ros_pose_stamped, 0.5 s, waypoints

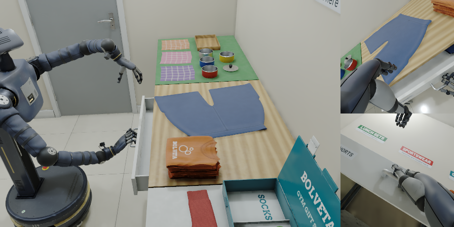R 672 -75 0, 87 34 -36, 33 13 93, 0, tips 64 96 80, 23 81 104, 5 83 111, -13 78 106, -32 68 91. L 654 61 317, -5 -8 -100, -100 5 5, 96, tips 15 12 123, 21 -106 124, 4 -106 125, -13 -107 122, -28 -104 102. Base. Camera 918 -1390 1052, -3 83 -55, 100 0 -5
right_pose: {position: {x: 0.6725, y: -0.0754, z: 0.0004}, orientation: {x: 0.465, y: 0.681, z: 0.466, w: 0.321}}
right_gripper: {position: 0.0000}
right_thumb: {thumb_x: 0.0640, thumb_y: 0.0959, thumb_z: 0.0797}
right_index: {index_x: 0.0232, index_y: 0.0805, index_z: 0.1044}
right_middle: {middle_x: 0.0048, middle_y: 0.0834, middle_z: 0.1110}
right_ring: {ring_x: -0.0133, ring_y: 0.0778, ring_z: 0.1061}
right_little: {little_x: -0.0318, little_y: 0.0683, little_z: 0.0908}
left_pose: {position: {x: 0.6537, y: 0.0611, z: 0.3169}, orientation: {x: 0.690, y: -0.722, z: 0.011, w: 0.047}}
left_gripper: {position: 0.0960}
left_thumb: {thumb_x: 0.0151, thumb_y: 0.0120, thumb_z: 0.1231}
left_index: {index_x: 0.0211, index_y: -0.1057, index_z: 0.1242}
left_middle: {middle_x: 0.0040, middle_y: -0.1062, middle_z: 0.1253}
left_ring: {ring_x: -0.0125, ring_y: -0.1069, ring_z: 0.1215}
left_little: {little_x: -0.0281, little_y: -0.1044, little_z: 0.1022}
base: {forward: 0.0000, left: 0.0000, turn_left: 0.000}

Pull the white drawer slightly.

right_pose: {position: {x: 0.7348, y: -0.0772, z: 0.0026}, orientation: {x: 0.470, y: 0.682, z: 0.463, w: 0.316}}
right_gripper: {position: 0.0005}
right_index: {index_x: 0.0232, index_y: 0.0807, index_z: 0.1044}
right_middle: {middle_x: 0.0038, middle_y: 0.0874, middle_z: 0.1120}
right_ring: {ring_x: -0.0137, ring_y: 0.0797, ring_z: 0.1064}
right_little: {little_x: -0.0318, little_y: 0.0682, little_z: 0.0918}
left_pose: {position: {x: 0.6976, y: 0.1082, z: 0.2834}, orientation: {x: 0.700, y: -0.714, z: 0.003, w: 0.019}}
base: {forward: -0.0002, left: 0.0000, turn_left: 0.000}
